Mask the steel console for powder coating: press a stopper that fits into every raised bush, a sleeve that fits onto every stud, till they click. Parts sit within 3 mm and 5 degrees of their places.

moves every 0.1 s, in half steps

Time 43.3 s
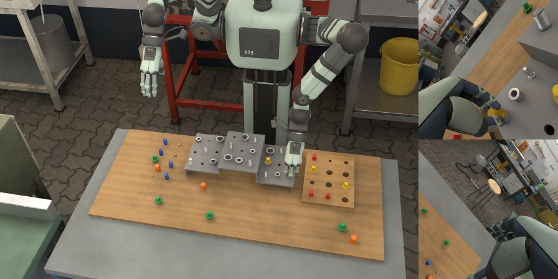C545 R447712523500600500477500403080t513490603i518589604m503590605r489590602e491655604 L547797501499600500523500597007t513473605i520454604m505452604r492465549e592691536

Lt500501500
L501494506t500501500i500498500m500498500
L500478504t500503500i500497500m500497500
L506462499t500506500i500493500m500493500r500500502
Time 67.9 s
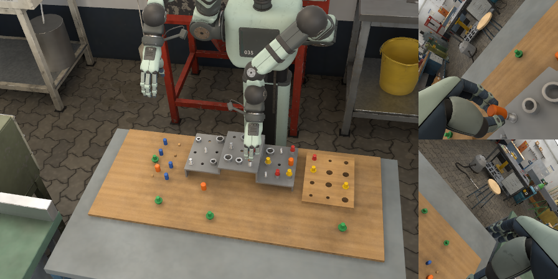C545 R447712523500600500477500403080t513490603i518589604m503590605r489590602e491655604 L514778506500600501514499599012t514472605i520447605m506449605r492465551e563680546

hold
hold
L503498501
L504498500
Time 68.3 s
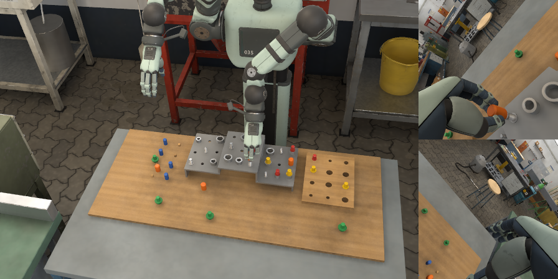C545 R447712523500600500477500403080t513490603i518589604m503590605r489590602e492655604 L514778506500600501514499599012t514472605i520447605m506449605r492465551e563680546

hold
L503500501
hold
hold
L501506502498502501500
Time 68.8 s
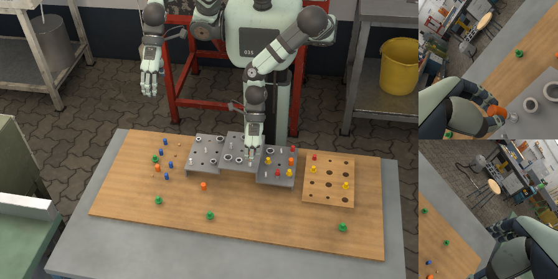C545 R447712523500600500477500403080t513490603i518589604m503590605r489590602e492655604 L515778506500600501514499599012t514472605i520447605m506449605r492465551e564680546

L503514501
L503518501
L500518500
L501520502501500502500
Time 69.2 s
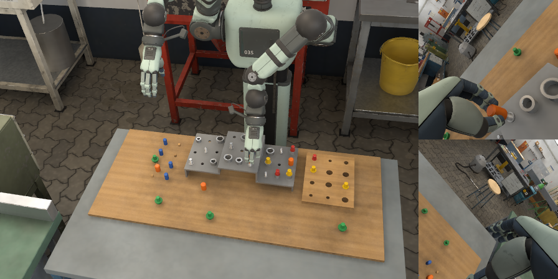C545 R447712523500600500477500403080t513490603i518589604m503590605r489590602e492655604 L515782506500600501515499599012t514472605i520447605m506449605r492465551e563682545

L501522502
L501520502t499495499m499503500
L503514501
L503506501
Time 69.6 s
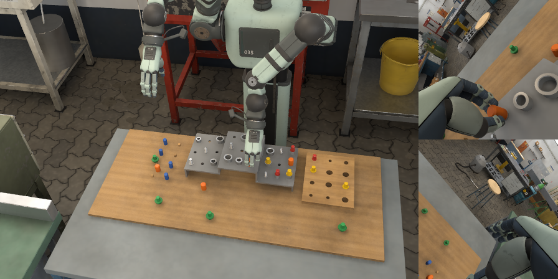C545 R447712523500600500477500403080t513490603i518589604m503590605r489590602e491655604 L515785506499600501515499599012t513473605i520447605m505450606r492465551e562685543

hold
hold
L503500501t500495499i500501500m500501499
Lt500498500
Lt500501500i500499500m500499500
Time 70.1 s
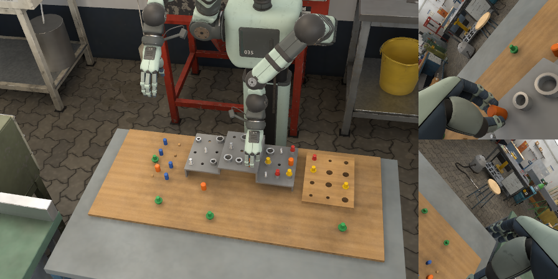C545 R447712523500600500477500403080t513490603i518589604m503590605r489590602e491655604 L515786506499600501515499599012t513473605i520447605m505450606r492465551e562685543

hold
Lt500501500i500498500
L501496502t500501500m500498500
L501484502t500503500i500497500m500496500
